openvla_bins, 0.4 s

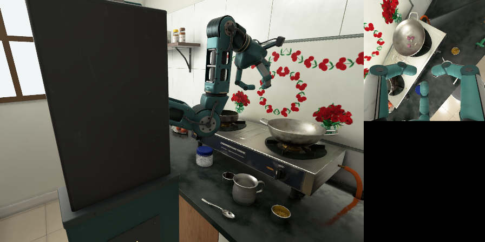R 270 -116 641, 49 78 38, -68 62 -39, 34, tips 0 -26 136, 22 13 137, -22 13 136. Base. Camera 503, 0 -95 -30

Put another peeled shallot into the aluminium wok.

128 128 128 128 128 128 59 128 128 128 128 128 128 128 128 128 182 128 128
